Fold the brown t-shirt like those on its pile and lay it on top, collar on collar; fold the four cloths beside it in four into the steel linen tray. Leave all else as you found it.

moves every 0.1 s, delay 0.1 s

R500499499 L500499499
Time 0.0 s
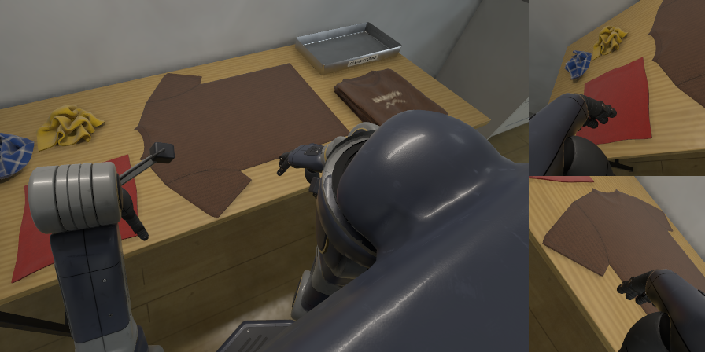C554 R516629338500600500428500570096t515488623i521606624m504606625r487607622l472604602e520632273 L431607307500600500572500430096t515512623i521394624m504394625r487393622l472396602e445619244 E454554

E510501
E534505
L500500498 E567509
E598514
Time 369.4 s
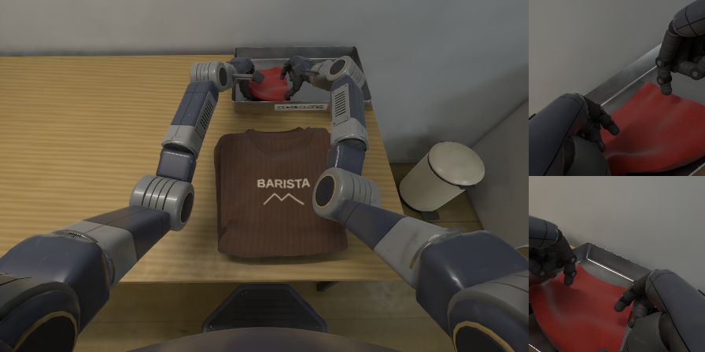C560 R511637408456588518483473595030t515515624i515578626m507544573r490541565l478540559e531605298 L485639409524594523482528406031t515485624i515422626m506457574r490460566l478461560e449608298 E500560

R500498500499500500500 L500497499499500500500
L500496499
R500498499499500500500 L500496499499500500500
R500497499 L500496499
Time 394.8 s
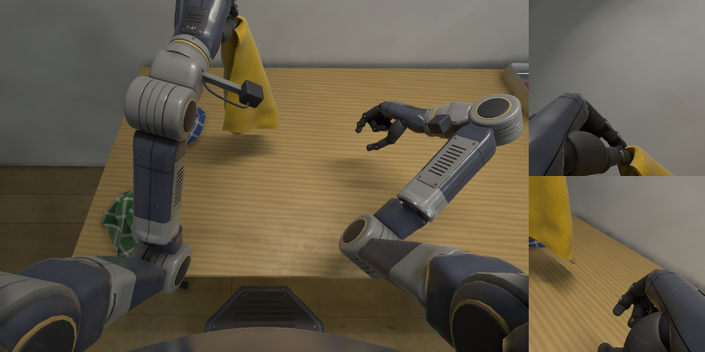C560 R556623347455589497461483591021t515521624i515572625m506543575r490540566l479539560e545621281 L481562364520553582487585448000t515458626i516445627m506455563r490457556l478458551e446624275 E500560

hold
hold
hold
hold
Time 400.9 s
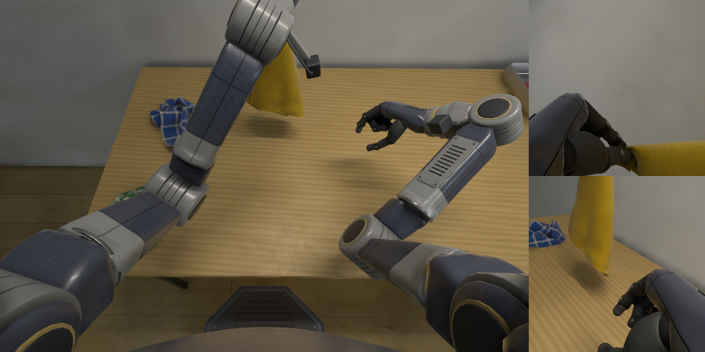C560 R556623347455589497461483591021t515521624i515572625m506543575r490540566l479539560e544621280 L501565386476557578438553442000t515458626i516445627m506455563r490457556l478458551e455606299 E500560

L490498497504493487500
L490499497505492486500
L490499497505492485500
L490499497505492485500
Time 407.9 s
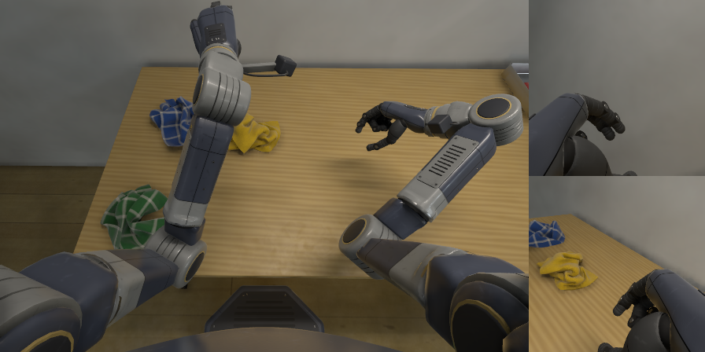C560 R556623347455589497461483591021t515521624i515572625m506543575r490540566l479539560e545621281 L475584375501572569516568429041t515481625i524425626m506426626r490459566l479461560e451623275 E500560

L479529487488510502500t500497500i500504500
L479529487488510502500t500497499m500503499
L479529488488509501500t500499500m500501500
L480529488488509501500t500499500
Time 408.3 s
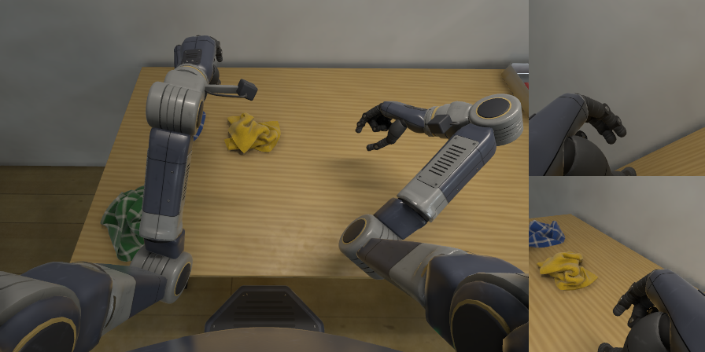C560 R556623347455589497461483591021t515521624i515572625m506543575r490540566l479539560e545621281 L466597370508583555503555416034t515478624i524429626m506429625r490459566l479461560e446626269 E500560

L480529487489510501500
L480529487489510502500
L480529488488510502500
L482528489488509501500
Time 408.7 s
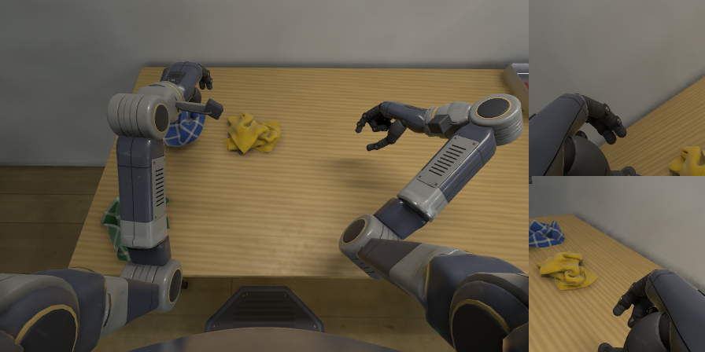C560 R556623347455589497461483591021t515521624i515572625m506543575r490540566l479539560e545621281 L458611364513592538488539409034t515478624i524429626m506429626r490459566l479461560e442628265 E500560

L483525490490508501500
L486520491492507501500
L490515493494505501500
L494509496496503501500
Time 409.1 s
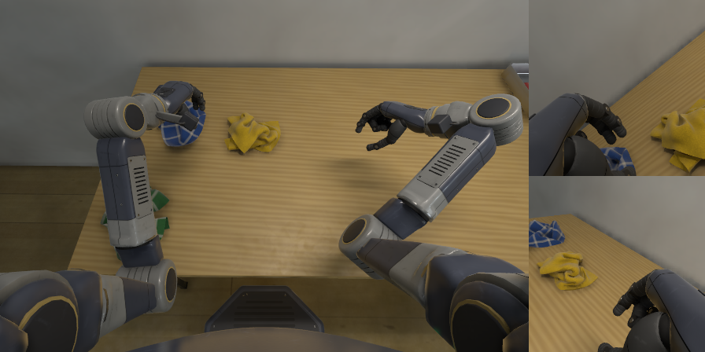C560 R556623347455589497461483591021t515521624i515572625m506543575r490540566l479539560e545621281 L452620360515596525478528406034t515478624i524429626m506429626r490459566l479461560e440628264 E500560

hold
hold
L505500503500501501500t500498500i500502500m500502500
L512502506499503502500t500496499m500502499
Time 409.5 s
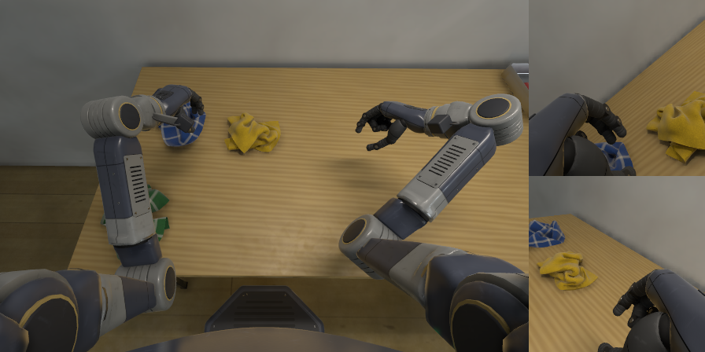C560 R556623347455589497461483591021t515521624i515572625m506543575r490540566l479539560e545621281 L452621360514596523476526406033t515478624i524429626m506429626r490459566l479461560e440628265 E500560

L518504511499505503500t501488498i499506499m500506498r500500498l500500498
L522506514499507503500t500497500i500502500m500502500r500500501l501500500
L527508516499508504500t501492499i500505499m500504499r500500499l500500499
L528510518499509505500t499505501i500498500m500498501r500500501l500500501
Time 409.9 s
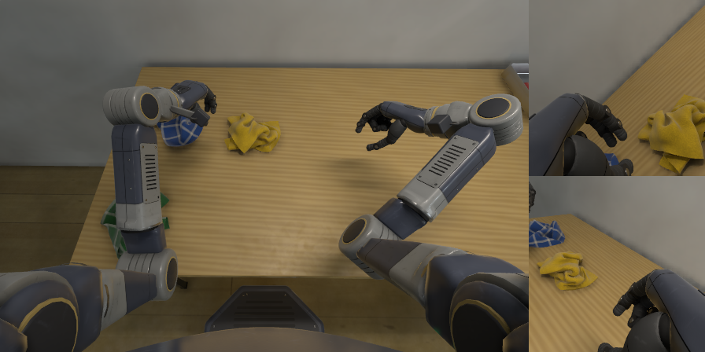C560 R556623347455589497461483591021t515521624i515572625m506543575r490540566l479539560e545621281 L462624366511597520466522409022t515471624i524434625m506433625r490460565l479461559e441626271 E500560

L529512518499510505500i500498500
L527512517499509504500
L527513517498509504500
L526514517498509505500
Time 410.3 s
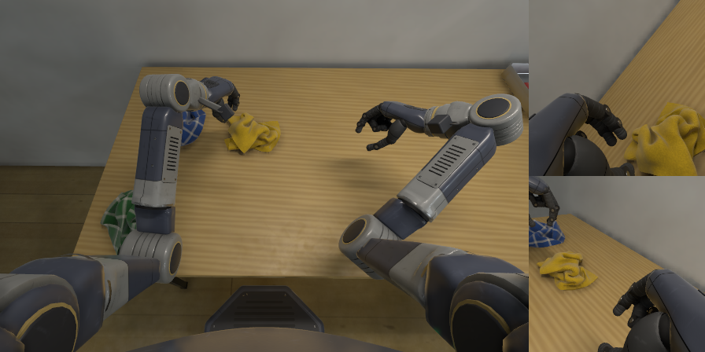C560 R556623347455589497461483591021t515521624i515572625m506543575r490540566l479539560e545621281 L474630374507599515452517414028t515475624i523432625m506431625r490459566l478461559e443622280 E500560

L525516516499509505500
L524517516499509504500
L523517515499509504500
L522517515499509504500
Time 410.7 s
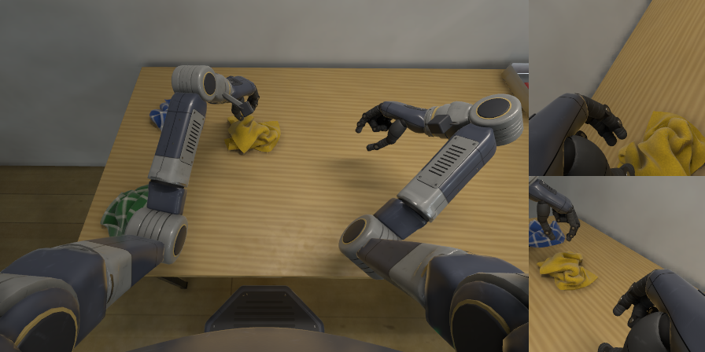C560 R556623347455589497461483591021t515521624i515572625m506543575r490540566l479539560e545621280 L484637382502599512439510421028t515475624i523432625m506431625r490459566l478461559e445617287 E500560

L522518515500507504500
L521520515500505503500
L520523514500504502500
L518524513500504501500
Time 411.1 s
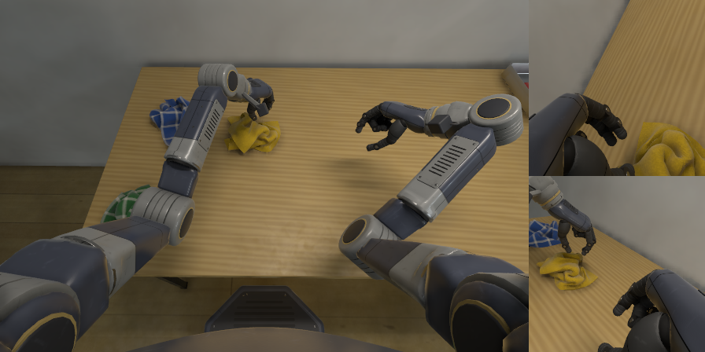C560 R556623347455589497461483591021t515521624i515572625m506543575r490540566l479539560e544621280 L494647388497599511432506427028t515475624i523432625m506431625r490459566l478461559e449611294 E500560

L516523512500504501500
L514521510500503502500
L510517507500503501500
L507512505
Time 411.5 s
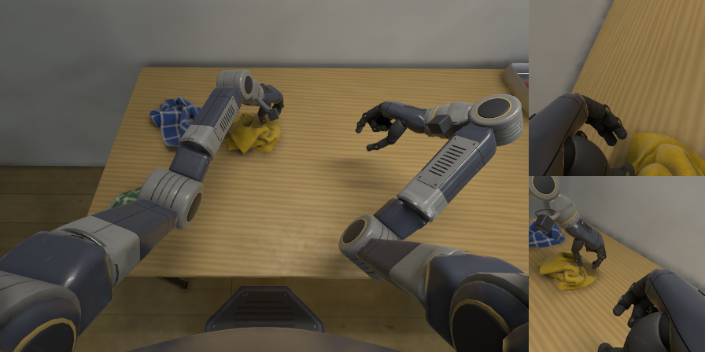C560 R556623347455589497461483591021t515521624i515572625m506543575r490540566l479539560e544621280 L500656393496599509428503431028t515475624i523432625m506431625r490459566l478461559e454605300 E500560

L503506502501501500500
hold
hold
hold
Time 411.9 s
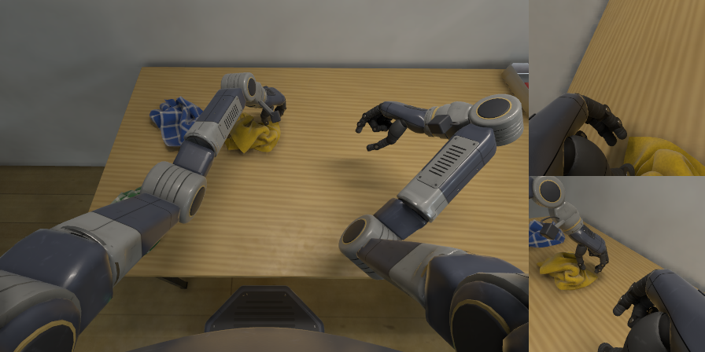C560 R556623347455589497461483591021t515521624i515572625m506543575r490540566l479539560e545621280 L501658394496599510427504432028t515475624i523432625m506431625r490459566l478461559e454604301 E500560

L499499499
hold
L500500500499499500500t500498500
L501503501498498500500t501489498i500504499m500505499r500500499l501500499
L502505501497498500500t500497500i500503500m500503500r500500501l501500500
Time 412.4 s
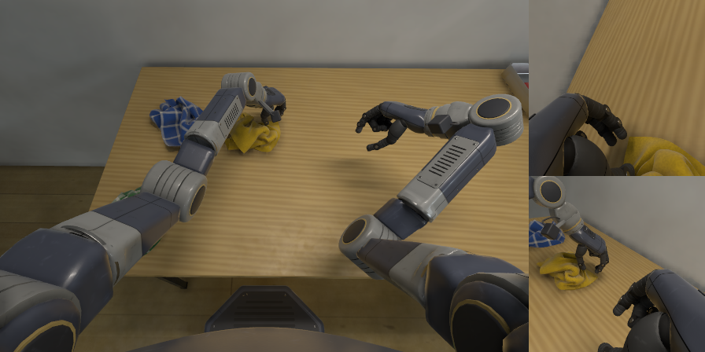C560 R556623347455589497461483591021t515521624i515572625m506543575r490540566l479539560e545621280 L501659395495600509428503431025t515472624i524433625m506432625r490459565l479461559e455603302 E500560

L503505501497498500500t501492498i500504499m500504499r499500500
L503504502497498500500t502482494i499509498m500509497r500500498l500500498
L502505501497497500500t500499500i500501500m500501500r500501500l499500500
L501504500498498500500t500493498i499504499m500504498r500500498l500500499
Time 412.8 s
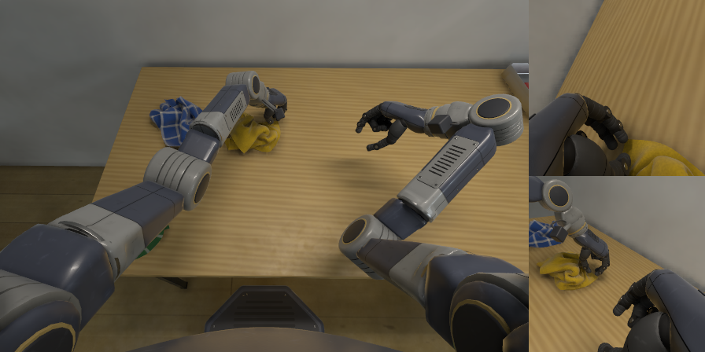C560 R556623347455589497461483591021t515521624i515572625m506543575r490540566l479539560e544621280 L503662396495600503431499428003t516458620i523440624m506440623r490460564l479461558e458597305 E500560

Lt499513504i501496502m500496502r500500502l500500502
hold
hold
hold
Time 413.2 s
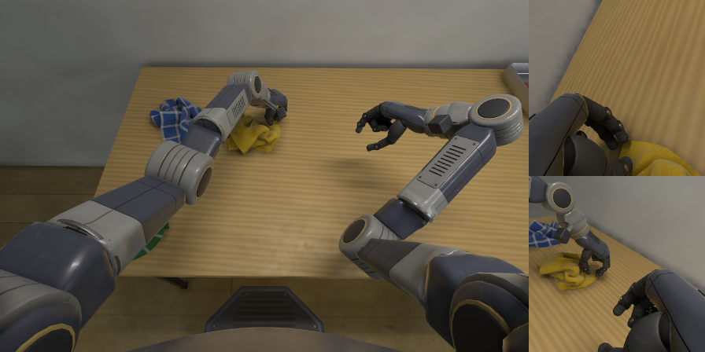C560 R556623347455589497461483591021t515521624i515572625m506543575r490540566l479539560e544621280 L503662396495600503431499428018t515470624i524436626m506436625r490460566l478461560e459596306 E500560

hold
hold
L499498497
hold
hold
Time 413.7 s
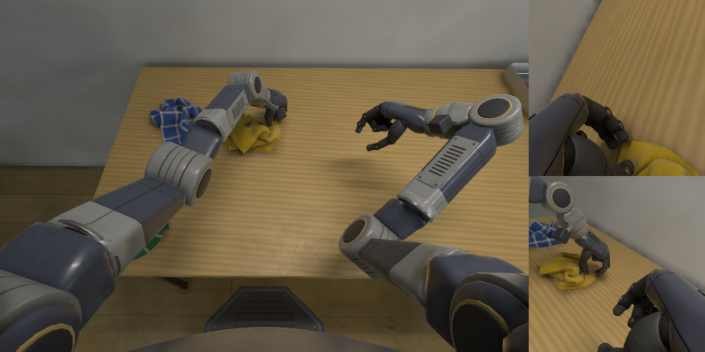C560 R556623347455589497461483591021t515521624i515572625m506543575r490540566l479539560e544621280 L503662395495600503431498428020t515471624i524436626m506436625r490460566l478461560e458597305 E500560

hold
L499501498
L499503498
L499504498
L498504498
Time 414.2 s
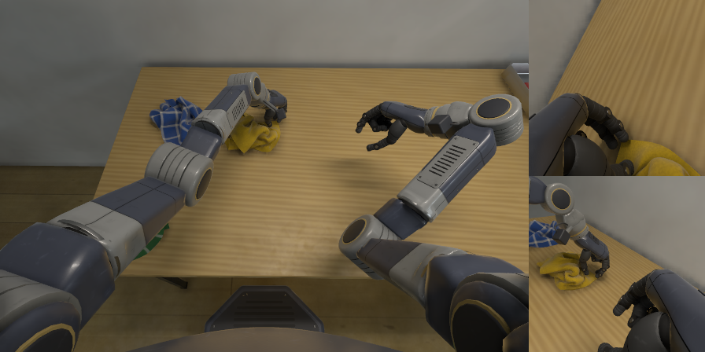C560 R556623347455589497461483591021t515521624i515572625m506543575r490540566l479539560e544621280 L503663395495600503431498428020t515471624i524436626m506436625r490460566l478461560e459596306 E500560

L498504497
L499504497
L499503498t499500500
Li500499500
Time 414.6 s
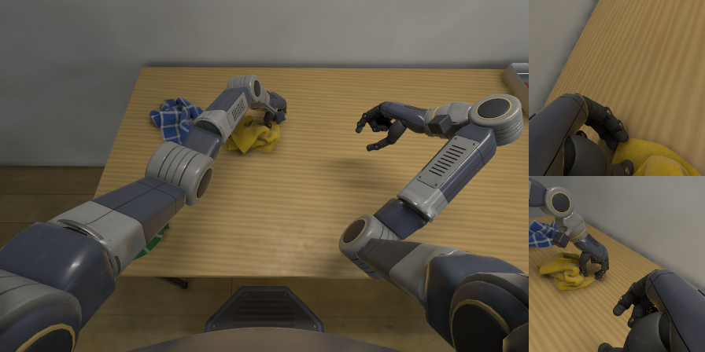C560 R556623347455589497461483591021t515521624i515572625m506543575r490540566l479539560e544621281 L503665395495600503431499428020t515471624i524437625m506436625r490460566l478461560e459596306 E500560

hold
hold
Lt500495500i500504500m500505500
hold
Lt500495500i500504500
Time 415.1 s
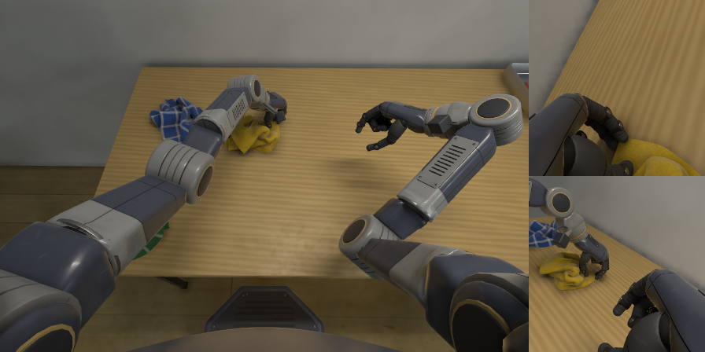C560 R556623347455589497461483591021t515521624i515572625m506543575r490540566l479539560e544621281 L503665396495600503431499428016t515469625i524438625m506438625r490460566l478461560e459595306 E500560

Lt500495500i500505500m500505500
Lt500495500m500505500
Lt500495500i500505500m500505500
Lt500494500i500505500m500505500
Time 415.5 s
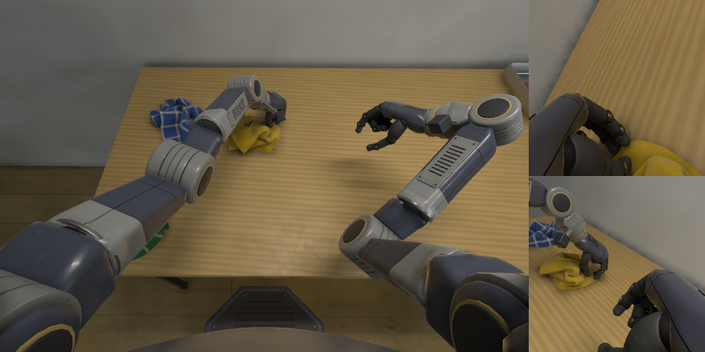C560 R556623347455589497461483591021t515521624i515572625m506543575r490540566l479539560e544621281 L503665396495600503431499428005t515464625i524443625m506444625r490460566l478461560e459595306 E500560

Lt500494500i500505500m500505500
Lt500493500i500506500m500505500
Lt501492499i500506499m500506499
Lt501494499i499504499m500502499
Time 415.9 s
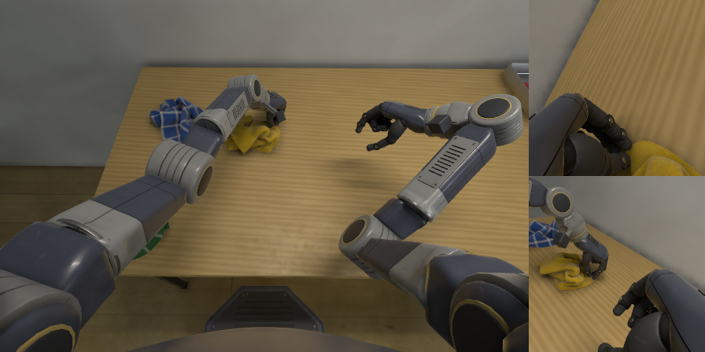C560 R556623347455589497461483591021t515521624i515572625m506543575r490540566l479539560e544621281 L503665396495600503431499428000t515461626i524449626m506448626r490460566l478461560e459595306 E500560

Lt502480493i497508497m499509495r500500498l501500498
Lt504466484i495514494m498515491r500500497l501500497
Lt506458476i494518491m498520488
Lt506463478r500500497l501500497
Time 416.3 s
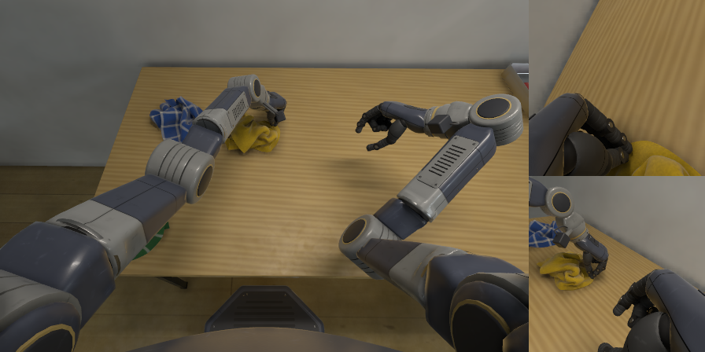C560 R556623347455589497461483591021t515521624i515572625m506543575r490540566l479539560e544621281 L503665396495600503431499428000t514454624i523452625m506451625r490460564l479461558e459595306 E500560

Lt506465479m498517489r500500497
Ll501500498
L498500496r500500497l500500498
L498497496l500500498
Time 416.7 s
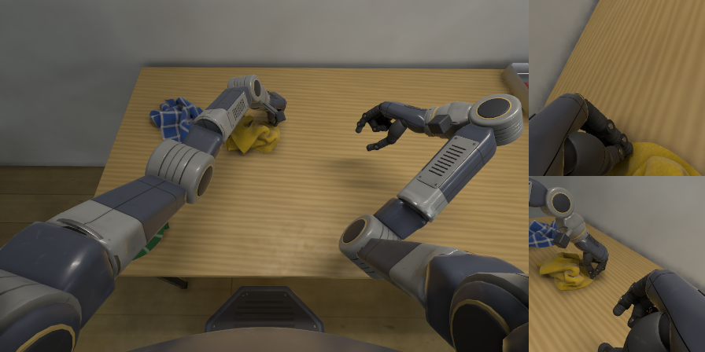C560 R556623347455589497461483591021t515521624i515572625m506543575r490540566l479539560e544621281 L503665396495600503431499428000t515451623i524453625m506452624r490460561l479461555e459596306 E500560

L498492497r500499497l500500498
L499487498l500499498
L499484499r500499498
L499484498l500499499
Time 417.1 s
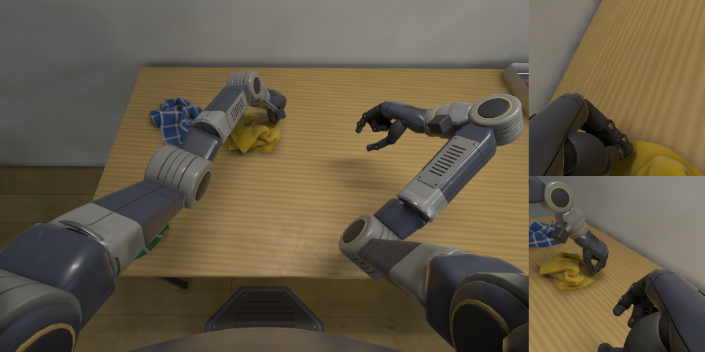C560 R556623347455589497461483591021t515521624i515572625m506543575r490540566l479539560e544621280 L502660395495600503431499428000t515451623i524453625m506452624r490459558l479460552e458598305 E500560

L499485498r499499498l500499499
L499488499
L499492499t500505501i500497501m501497501r500499501l500500501
Lr500500505l501501504
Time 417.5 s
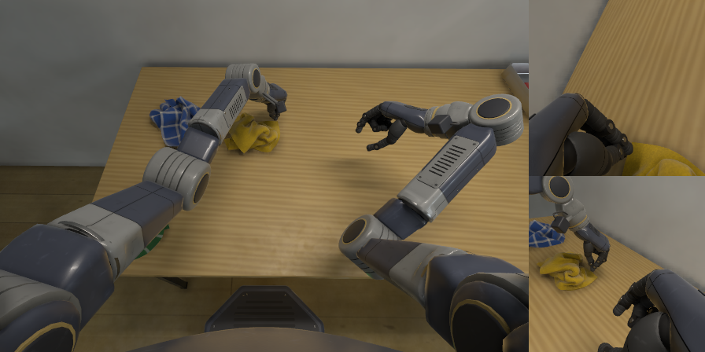C560 R556623347455589497461483591021t515521624i515572625m506543575r490540566l479539560e544621280 L503656395495600503431499428000t515452623i524452625m506452625r490458557l478459552e457599304 E500560

Lr500501506l501501505
Lt501485494i497508497m499507496
Lt502479491i496511495m499510495r500500501l500500501
Lt502480491m499510495r500499498l500500498
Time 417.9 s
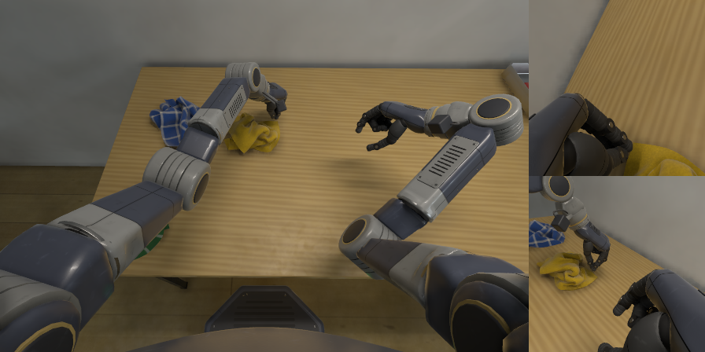C560 R556623347455589497461483591021t515521624i515572625m506543575r490540566l479539560e544621280 L502656395495600503431499428000t515452623i524450626m506451625r490459562l479460556e457599304 E500560

Lt502487494i497508496m500506496
hold
Lt502483492i497510495m500508495
Lt503478489i496514494m499511494r500500499l500499499
